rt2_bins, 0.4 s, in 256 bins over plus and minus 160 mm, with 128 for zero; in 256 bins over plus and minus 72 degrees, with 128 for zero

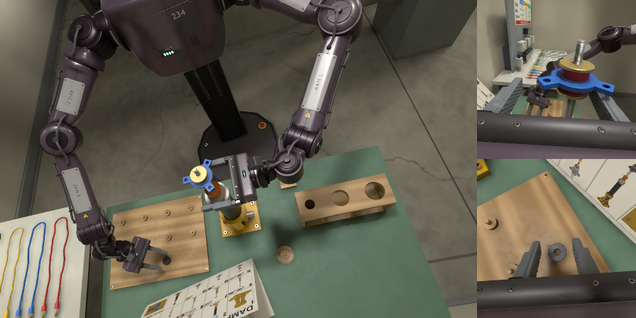R 626 -344 766, 29 50 -82, 86 -51 0, 44. L 563 -37 1133, -10 -99 -4, -100 10 0, 95. Base. Camera 820 118 1745, -44 -8 -89, 25 94 -21

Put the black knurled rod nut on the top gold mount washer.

0 128 128 123 128 128 127 153 128 128 128 128 128 128 36 128 128 128
